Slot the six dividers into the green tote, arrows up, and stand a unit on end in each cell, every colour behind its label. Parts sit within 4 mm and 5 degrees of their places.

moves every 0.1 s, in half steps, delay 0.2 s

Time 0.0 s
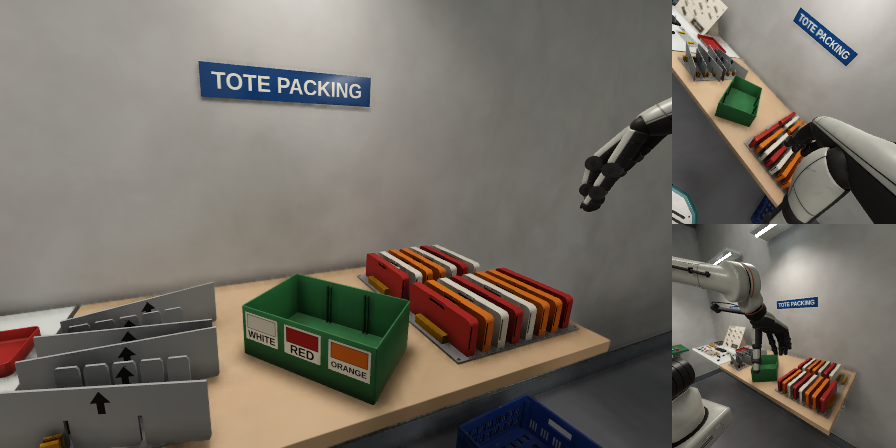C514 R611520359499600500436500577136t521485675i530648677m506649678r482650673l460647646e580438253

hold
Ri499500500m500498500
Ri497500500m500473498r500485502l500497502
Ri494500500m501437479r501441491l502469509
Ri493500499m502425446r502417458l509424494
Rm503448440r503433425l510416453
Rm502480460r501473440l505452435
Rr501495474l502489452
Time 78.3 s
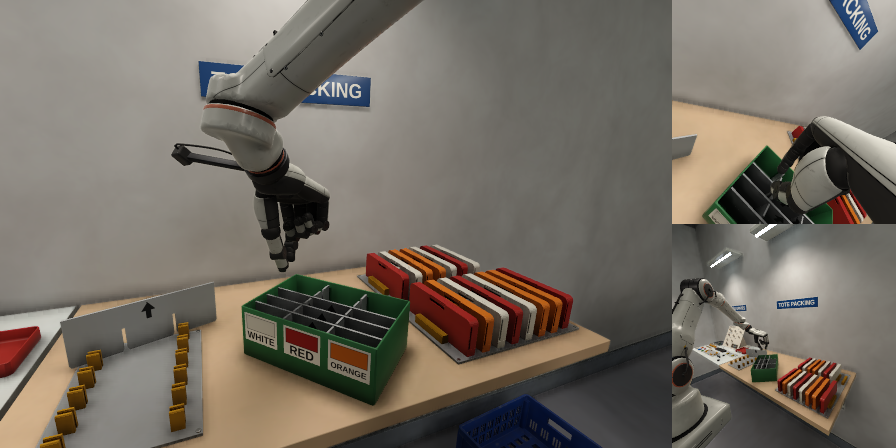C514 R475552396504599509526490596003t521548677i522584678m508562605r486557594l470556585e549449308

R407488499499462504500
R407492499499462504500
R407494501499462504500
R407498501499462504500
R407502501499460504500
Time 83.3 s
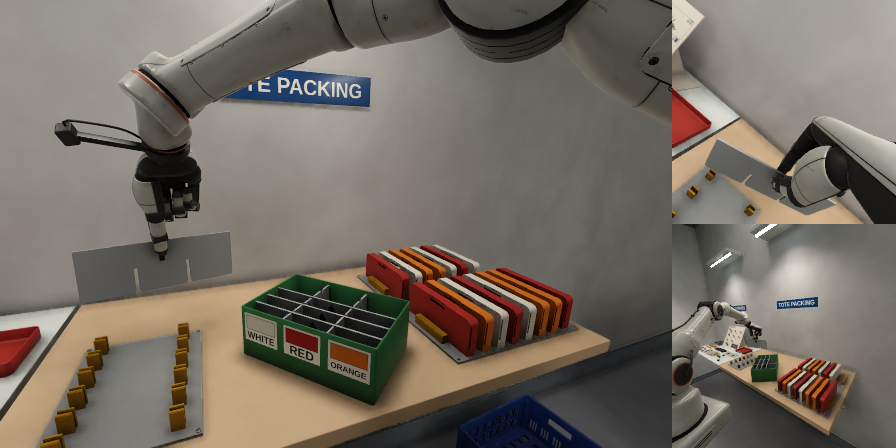C514 R421545396495600507454492589000t521557676i523576678m509564589r486560580l469560572e532470315

R604470507501538496500
R604478507499538496500
R604484509499538496500
R606486510499540494500
R606492510499540494500
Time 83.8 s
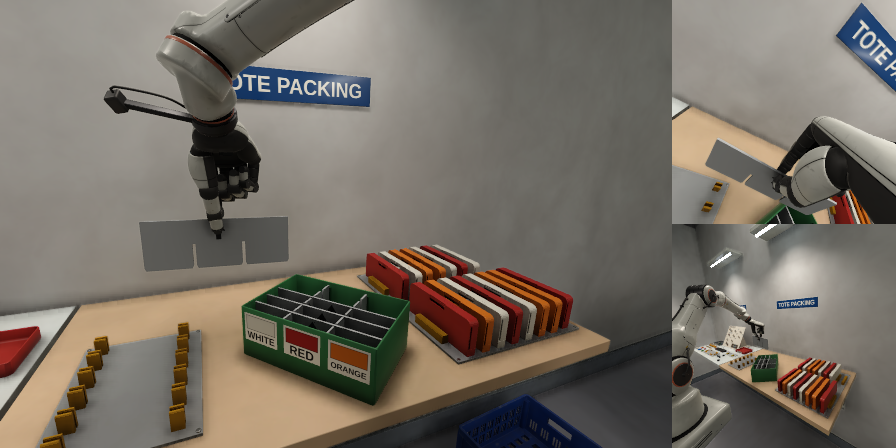C514 R448536398498600507488492599000t521557676i523576678m509564589r486560580l469560572e545453310

R604494509499540496500
R604498507501538496500
R606500508501538496500
R606508510499540496500
R604514509499540496500
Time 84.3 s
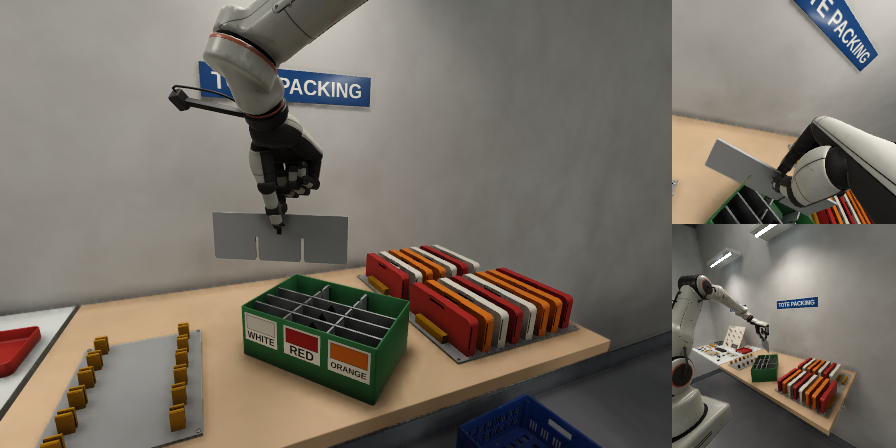C514 R477535401502600508524492597000t521557676i523576678m509564589r486560580l469560572e554445307

R594528508499536496500
R582540508499530496500
R556550505499522496500
R530552501501512496500
R512538500
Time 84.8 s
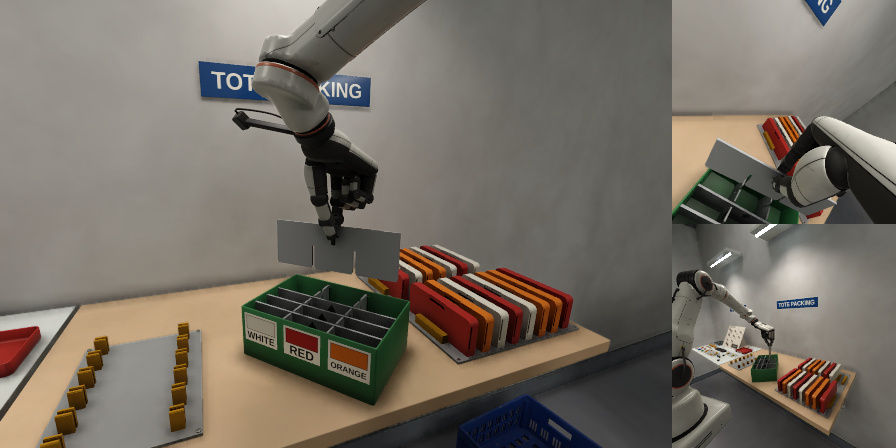C514 R500540403505600506552493585000t521557676i523576678m509564589r486560580l469560572e560443308

R504516499
hold
hold
hold
R500504498500500498500
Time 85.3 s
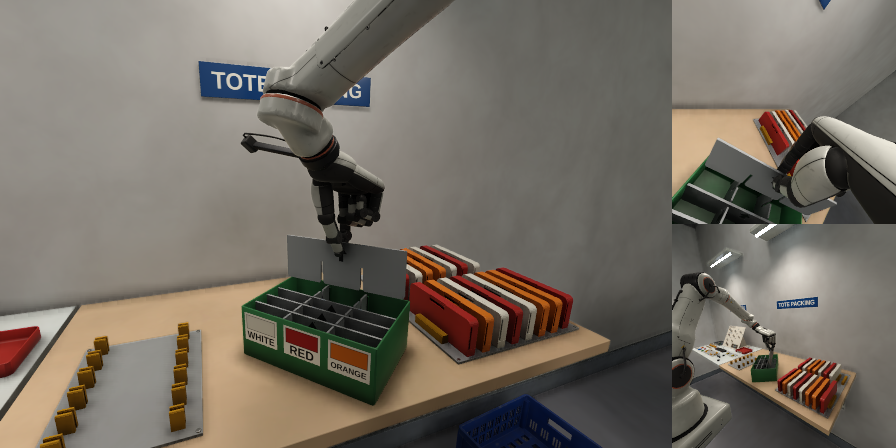C514 R503549403507600506556491582000t521557676i523576678m509564589r486560580l469560572e558444310

R499512496503500496500
R498516498
R500514500
R500510502
R498508502498500498500
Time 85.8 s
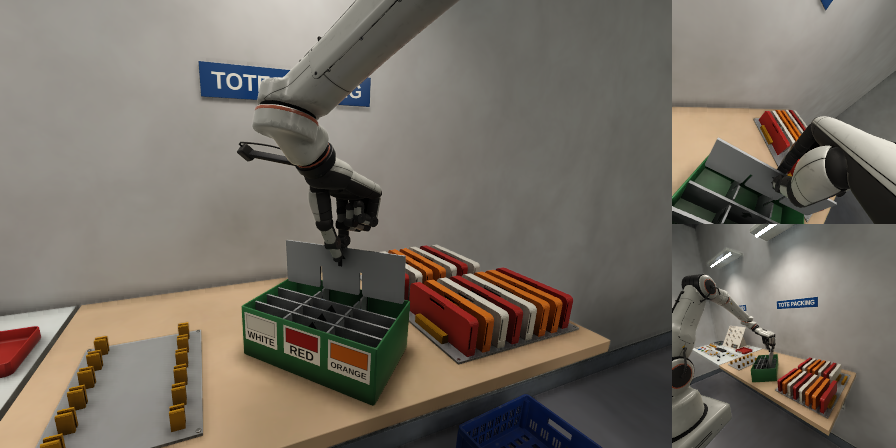C514 R503551403509599507556489582000t521557676i523576678m509564589r486560580l469560572e556446311

R498504502
R500504500502500502500
R505504497503500505500
R507506495503500507500
R509504495503500507500
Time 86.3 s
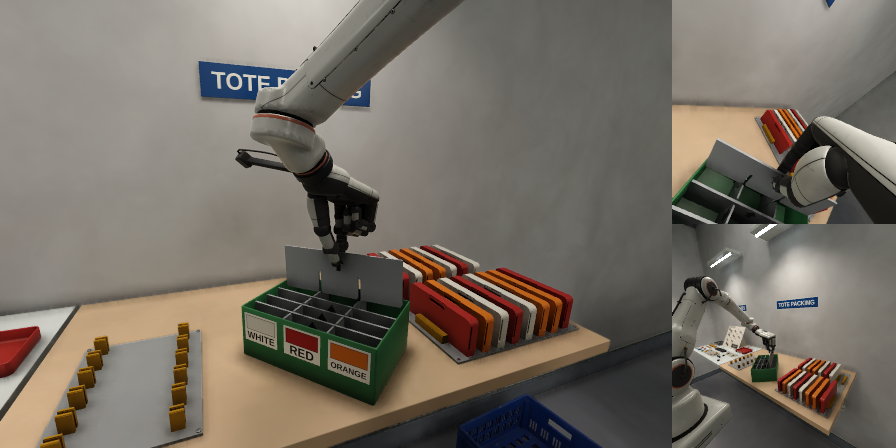C514 R502554403509599507556489582000t521557676i523576678m509564589r486560580l469560572e555447312

R509502495503500505500
R507500497t504517494r499501499
hold
hold
R502506500500500502500
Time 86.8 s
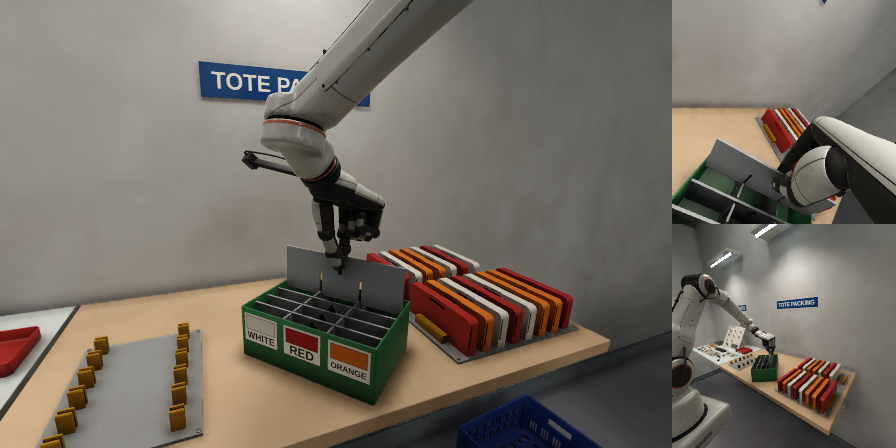C514 R503555403505599509556489582000t522556676i523576678m509564589r486561579l469560572e557445310

R504518501
R504528499500498500500
R502536498
R502544498
R502550500
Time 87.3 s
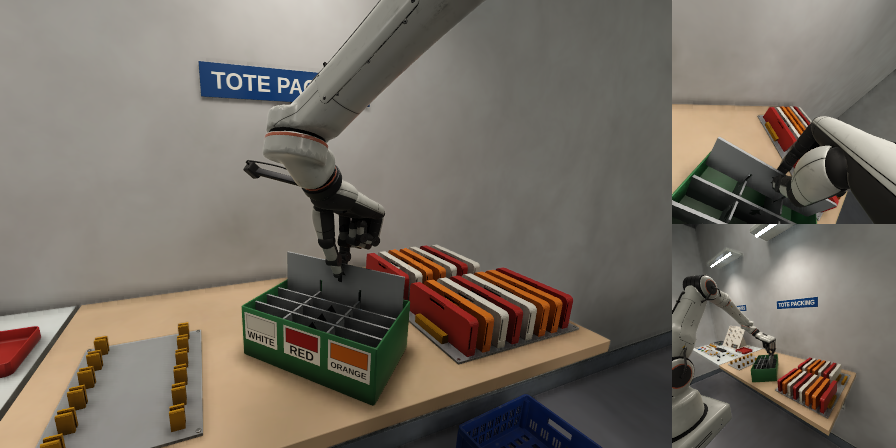C514 R503559403505599509556490582000t522556676i523575678m509564589r485561579l469560572e556446311

R502550500
R502544500
R502530498
R502518498
R502512498
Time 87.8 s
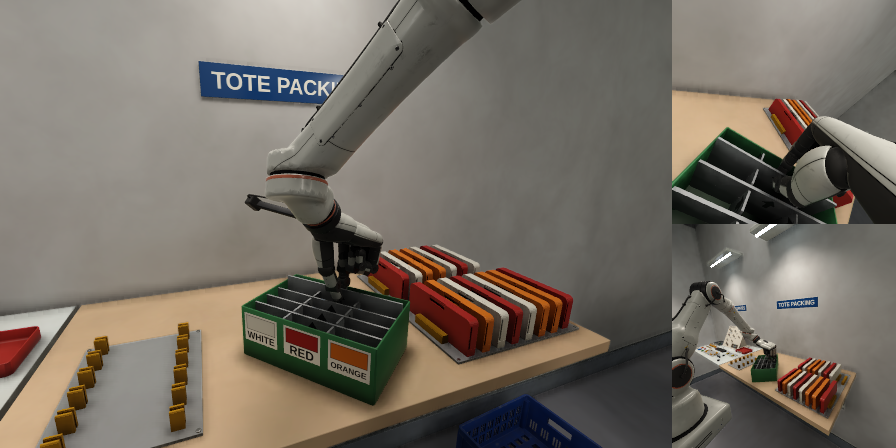C514 R504574403505599509556490583000t522556676i523575678m509564589r485561579l469560572e551451315

R502510498
R502506498
hold
hold
R502498500
hold
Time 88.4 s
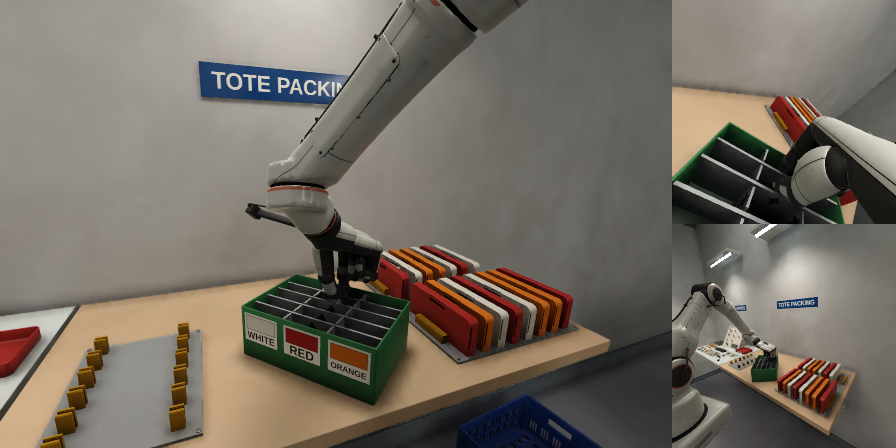C514 R503577403505599509556490583000t522557676i523576678m509564589r485561579l469560572e550452316

hold
R502498498
Rt503516495i503485494
Rt501507498i501493498
Rt500499500i500501500
hold
Rt500499500i500501500
Rt500498500i499502500
Rt500496500i499504500r501500500l499500500
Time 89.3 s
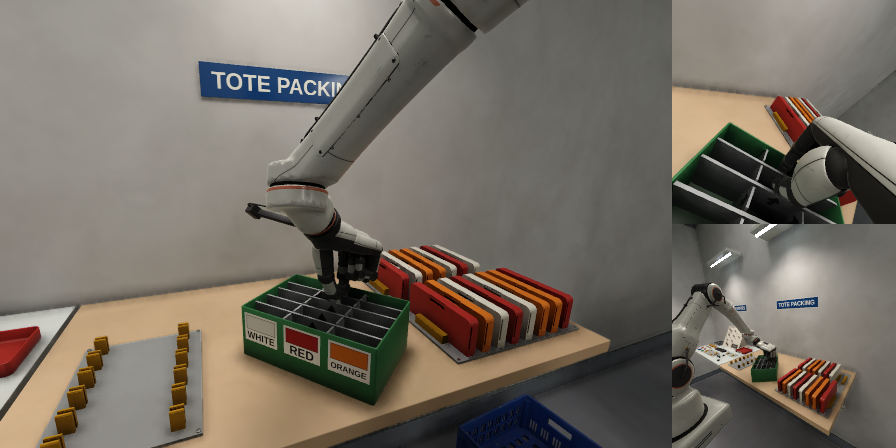C514 R503576403505599509555490583000t522555677i523577678m509564589r485561579l469560572e550452316

Rt500495500i499507500m500497505r501498506l500497504
Rt500495500i499505500m500499505r501498505l500498504
Rt500494500m500499510r500500507l501499506
Rt500493501m500500506r499499507l501499503
R502486498t499491501i499504500r499500505l502497505
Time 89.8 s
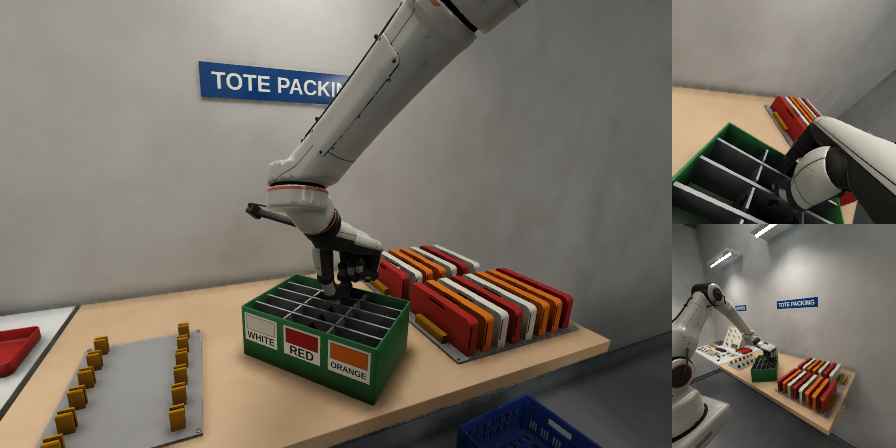C514 R504576403505599509556490583000t522553676i523581678m509562594r486559584l468557576e550452316

R502468498t499490502m499500503r500500503l502498504
R502446498t499491501m499500503r500500503l501499504
R502432498t500498501m500500503
R500436498t500504500i500500501m500500503r500499502l500500502
R502452500i500499500r500499501l500501501
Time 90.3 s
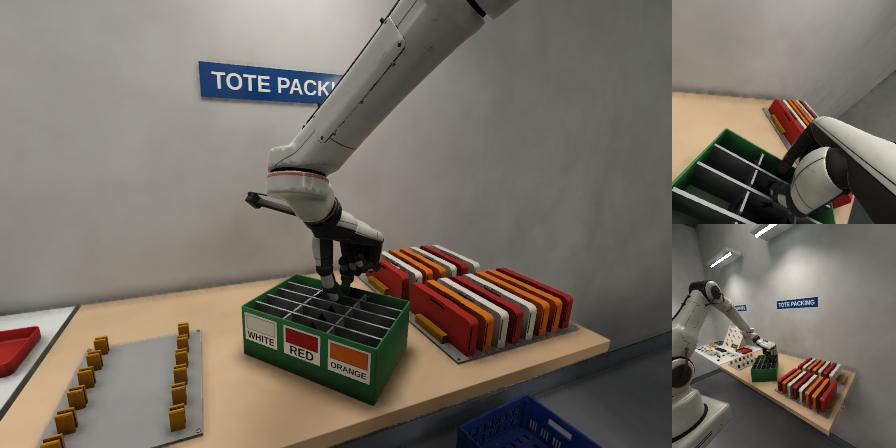C514 R504570403505599509555490583009t521544677i522585678m509562602r486559591l470555583e553450314

R502472500t500504500i500499500r500499501
Rt500502500
hold
hold
hold
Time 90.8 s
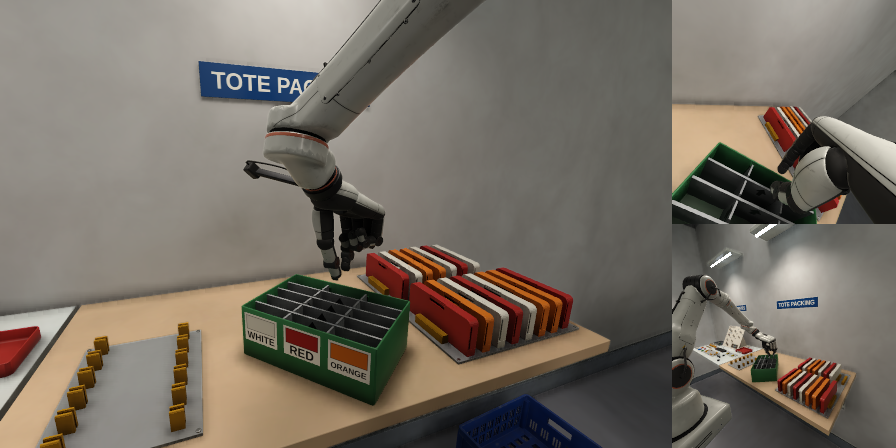C514 R503559403504599509555490583004t521548677i522585678m509562605r486557594l470556584e556446311

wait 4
B502499500
B512496500
R502500500 B526492500
R499502504 B537488500
B539487500
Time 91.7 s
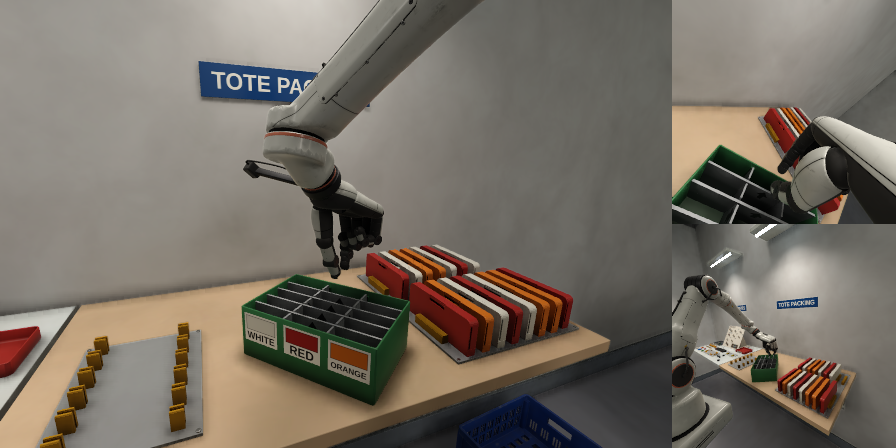C514 R502559405504599510555489583004t521548677i522585678m509562605r486557594l470556584e555446313

B532489500
B516495499
hold
hold
hold
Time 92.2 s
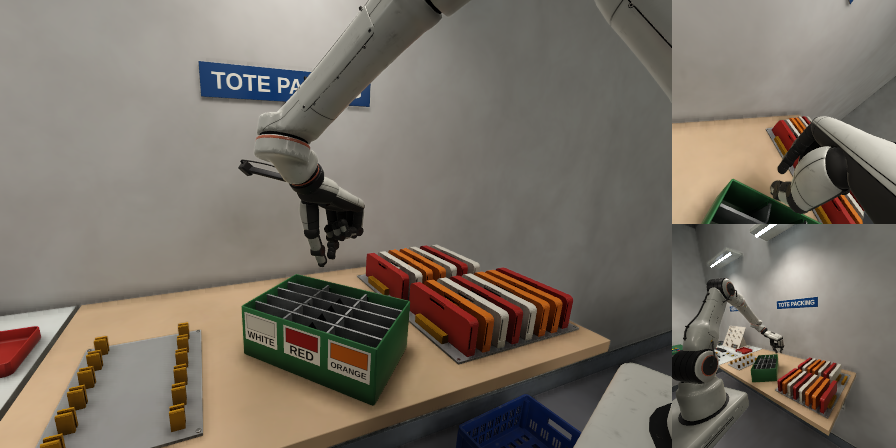C514 R496560422505600509556490583004t521548677i522585678m509562605r486557594l470556584e549446330

hold
hold
hold
hold
R510476500
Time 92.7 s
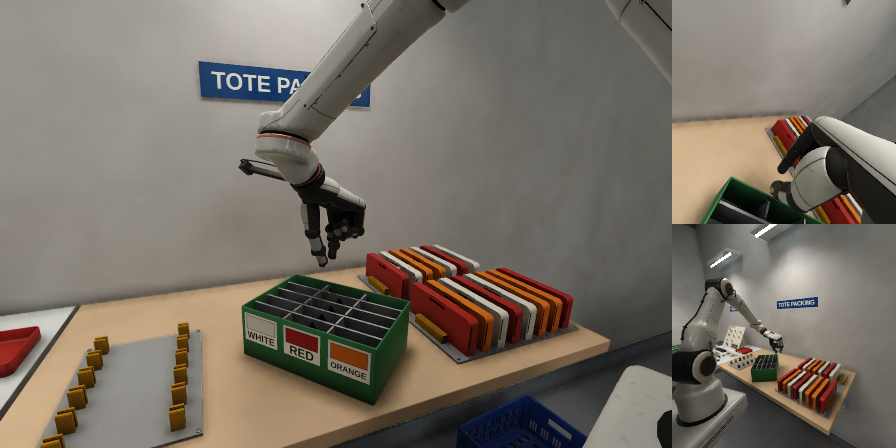C514 R496560421505599509556490582004t521548677i522585678m509562605r486557594l470556584e549446329

R523452498500502500500
R549442498500508502500
R575448498498510502500
R592462497498512502500
R602472497498514500500
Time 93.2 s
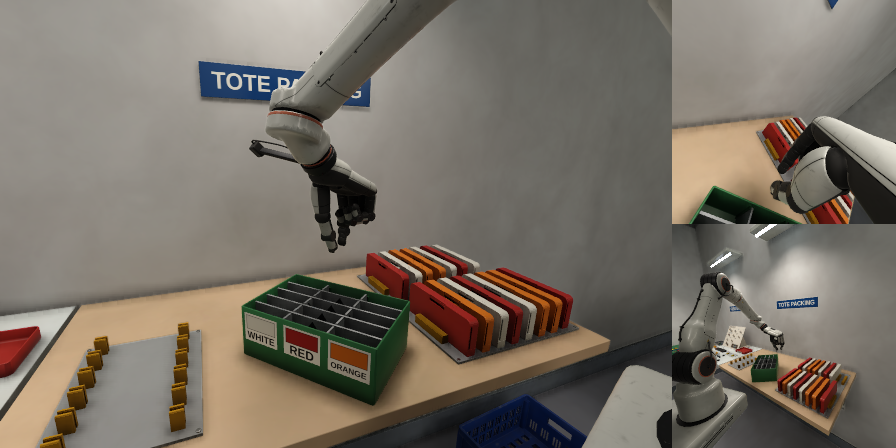C514 R504550421504600509559490580004t521548677i522585678m509562605r486557594l470556584e554442326

R604480495498514500500
R606486496498514500500
R606490496498514500500
R606494496498516500500
R606498497498516500500
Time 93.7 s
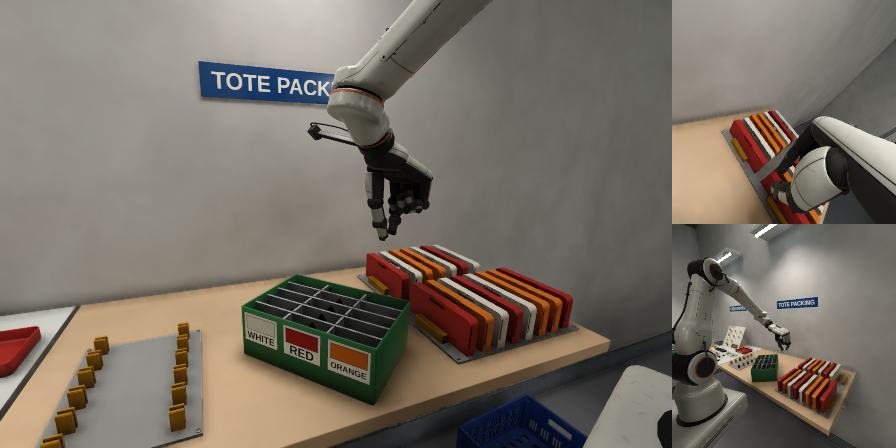C514 R532544420503600507568493573004t521548677i522585678m509562605r486557594l470556584e569435320

R608500498498514500500
R604500495498514500500
R604502495498516500500
R606504496498516498500
R606506496498514498500
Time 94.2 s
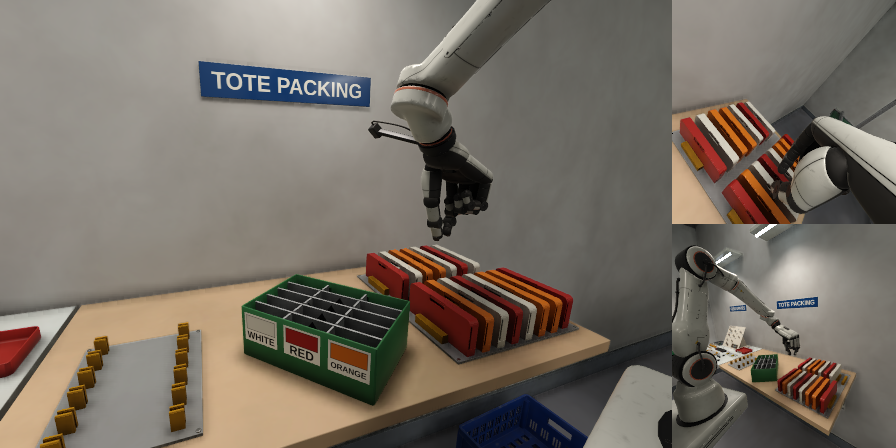C514 R557544419502600504577496564004t521548677i522585678m509562605r486557594l470556584e580431313

R604508497500514500500
R604510497500514500500
R604512497500514498500
R604516497498516498500
R602522497498516498500
